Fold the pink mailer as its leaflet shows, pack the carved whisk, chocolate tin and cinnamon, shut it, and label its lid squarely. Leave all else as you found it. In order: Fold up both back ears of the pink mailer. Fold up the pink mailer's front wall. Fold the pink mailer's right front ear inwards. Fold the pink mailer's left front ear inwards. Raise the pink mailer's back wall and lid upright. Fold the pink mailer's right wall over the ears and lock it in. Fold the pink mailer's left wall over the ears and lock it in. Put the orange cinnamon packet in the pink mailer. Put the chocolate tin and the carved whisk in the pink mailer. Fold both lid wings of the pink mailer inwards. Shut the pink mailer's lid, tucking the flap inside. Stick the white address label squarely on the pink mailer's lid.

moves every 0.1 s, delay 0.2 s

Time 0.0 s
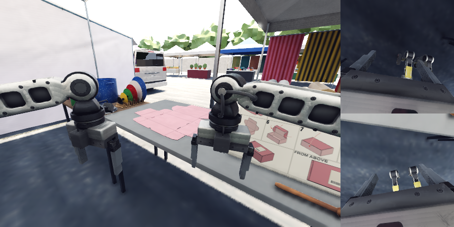C520 R530566324500600500595500467110e584522277 L452565325500600500595500467110e390522290 E520520

hold
E493510
E477536
E456568
E439593
E435600
E444585
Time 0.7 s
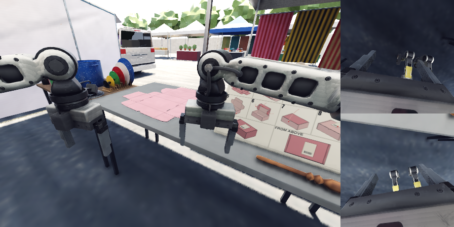C530 R520563327500600500598500478110e579518287 L441561320500600500598500478110e384518278 E513529

E465555
hold
hold
hold
hold
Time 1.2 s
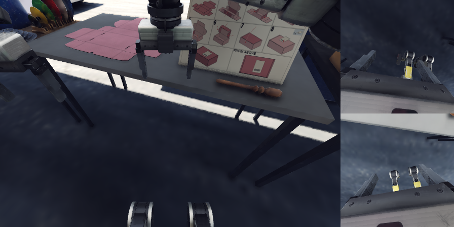C550 R497555333500600500600500501110e563511307 L422554308500600500600500501110e375511254 E500550

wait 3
R500497500e500497500 L500497500e500497500
R500491500e500491500 L500491500e500491500
R500485500e500485500 L500485500e500485500
R500480500e500480500 L500480500e500481500
R500476500e499477500 L500476500e500478500
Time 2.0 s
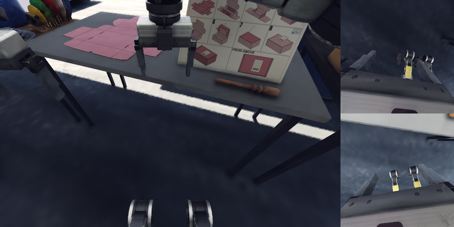C550 R496555333500600500600500501110e563511307 L422554308500600500600500501110e375511254 E500550

R500473500e499476500 L500473500e501476500
R500475500e499478500 L500475500e500478500
R500478500e500479500 L500479500e500479500
R500480500e500479500 L500480500e500479500
R500481500e500479500 L500480500e500479500
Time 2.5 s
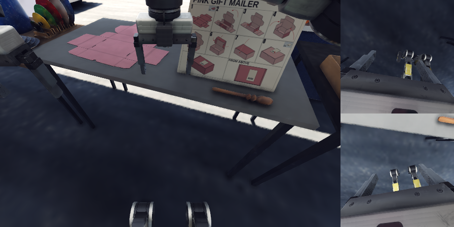C550 R496553333500600500600500501110e563511307 L422552308500600500600500501110e375511254 E500550

R500480500e500479500 L500480500e500479500
R500479500e500479500 L500479500e500479500
R500479500e500479500 L500479500e500479500
R500479500e500479500 L500479500e500479500
R500479500e500479500 L500479500e500479500
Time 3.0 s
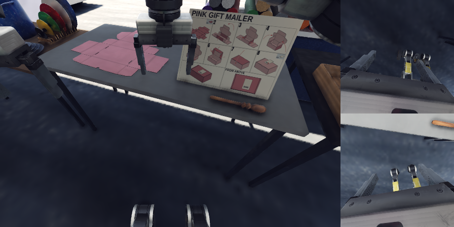C550 R496554333500600500600500501110e563511307 L422552308500600500600500501110e375511254 E500550

R500480500e500480500 L500480500e500480500
R500480500e500480500 L500480500e500480500
R500480500e500480500 L500480500e500480500
R500481500e500480500 L500481500e500480500
R500481500e500481500 L500481500e500480500
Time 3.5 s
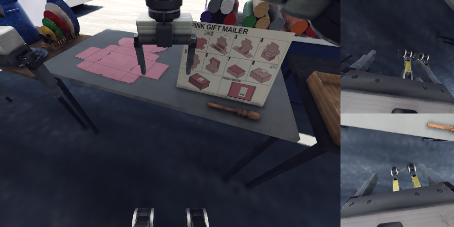C550 R496553333500600500600500501110e563511307 L422552308500600500600500501110e375511254 E500550

R500483500e500482500 L500483500e500481500
R500488500e501485501 L500488500e499484500
R500494500e501491501 L500494500e499491499
hold
hold
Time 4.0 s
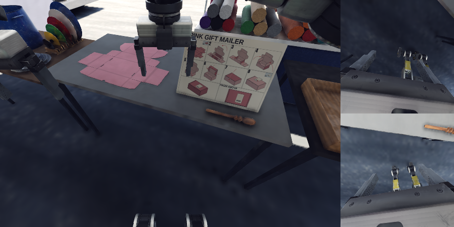C550 R496555333500600500600500501110e563512307 L422554308500600500600500501110e375511254 E500550

hold
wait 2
R499500499
R497501498499500502500
R494501495498500504500
R490502492496500506500e502501500
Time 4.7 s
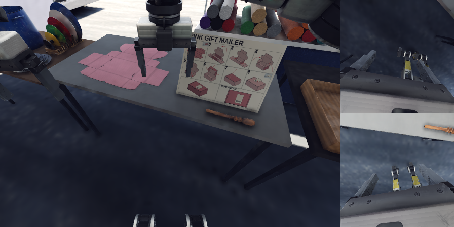C550 R496555333500600500600500501110e563511307 L422554308500600500600500501110e375511253 E500550

R486502489495500508500e502500500
R482501486493501511500e503501500
R478501482491502513500e504503500
R475499479489502515500e505504500
R472495476488503517500e506504500
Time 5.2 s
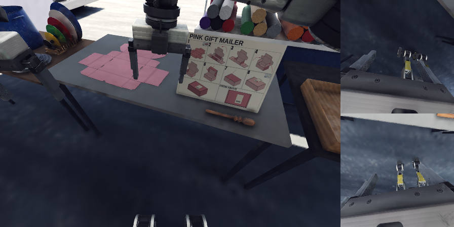C550 R490556328487599492599513500110e564512307 L422554308500600500600500501110e375511254 E500550

R470491474486505519500e507505500
R468487473484506520500e507506500
R467481473481508521500e507506500
R467475475479510522500e508507500
R469470478476513522500e508507500
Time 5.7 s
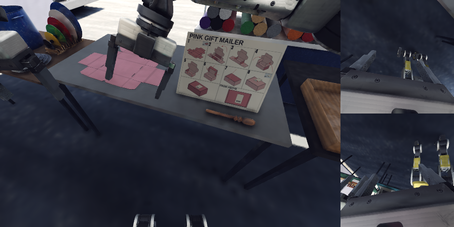C550 R475553315456585472590542486110e567514307 L422554308500600500600500501110e375510254 E500550

R471465483474515521500e510507499
R473462490472517521500e510508499
R477460499470519520500e510509499
R482461508467522517500e510510499
R487463519462525515500e512509498
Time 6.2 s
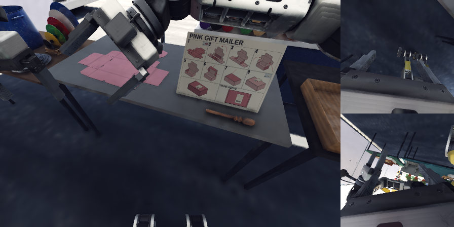C550 R459536305421544458561556444110e571517307 L422554308500600500600500501110e375510254 E500550

R492466531453527511500e511509498
R498471542444527507500e510508498
R503476545440524506500e509508498
R508484545439521507500e508507498
R512492545439519509500
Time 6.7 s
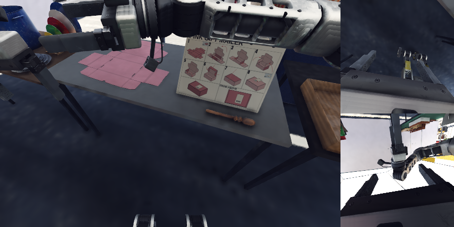C550 R453518317401500486514498401110e577521306 L422554308500600500600500501110e375511253 E500550

R516499545438518510500
R519507543438518510500
R520513539439518511500
R522520534440518513500e508506497
R523527529441519514500e508505497
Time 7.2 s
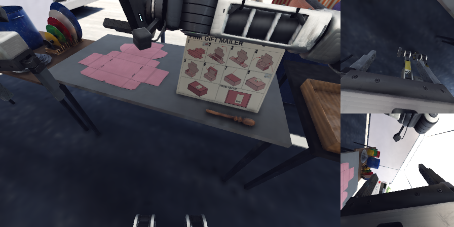C550 R459515341404494528494408461110e581524305 L422554308500600500600500501110e375511253 E500550

R524531523443520513500e507504497 Le500499500
R524533516445520513500e507505497
R525537510447521512500e507506498
R526541506449522511500e506505498
R529549502451525507500e505504498
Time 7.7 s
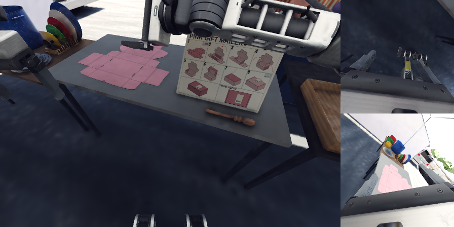C550 R472529355418520554521423560110e585527304 L422554308500600500600500501110e375510254 E500550

R534561500453527501500e503504499
R539566496457528495500
R542564492462527491500
R542558486467525489500
R541551481471523488500
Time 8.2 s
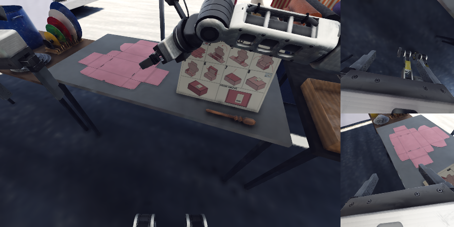C550 R489557356442564551562493578110e587529302 L422553308500600500600500501110e375510254 E500550

R538543478474522488500
R535535477477520489500
R532529478480518489500
R528523479483516489500
R524517480485513490500
